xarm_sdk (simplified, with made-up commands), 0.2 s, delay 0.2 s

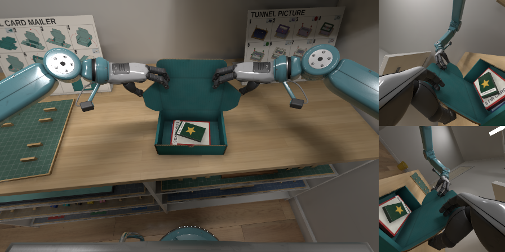R 534 -114 192, 31 43 -85, 5 89 46, 61, tips 13 9 124, 21 84 125, 5 84 125. L 533 105 192, 33 -42 -85, -8 88 -47, 61, tips 14 -8 124, 21 -84 125, 4 -85 125. Base. Head 0 54. Camera 146 0 539, 58 0 -81, 0 -100 0
right.set_servo_cartesian([534.0, -114.5, 191.8, 151.4, 14.7, 168.9])
right.set_gripper_position(536)
right.move_thumb(12.8, 8.6, 124.1)
right.move_index(21.1, 84.3, 125.5)
right.move_middle(4.8, 84.0, 124.8)
left.set_servo_cartesian([532.7, 104.5, 191.5, -151.1, 14.6, -166.6])
left.set_gripper_position(544)
left.move_thumb(13.9, -7.8, 124.0)
left.move_index(21.4, -83.7, 125.4)
left.move_middle(3.8, -84.8, 125.1)
base.move(0.0, 0.0, 0.0)
head.move(0.0, 54.4)

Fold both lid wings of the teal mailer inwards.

right.set_servo_cartesian([527.2, -99.7, 193.6, 147.3, 13.3, 152.8])
right.set_gripper_position(524)
right.move_thumb(17.0, 10.4, 124.1)
right.move_index(21.1, 84.2, 125.5)
right.move_middle(2.7, 84.5, 125.7)
left.set_servo_cartesian([523.3, 86.3, 193.6, -147.3, 13.4, -151.4])
left.set_gripper_position(538)
left.move_thumb(16.8, -9.0, 125.1)
left.move_index(21.3, -84.0, 125.5)
left.move_middle(4.6, -84.2, 125.1)
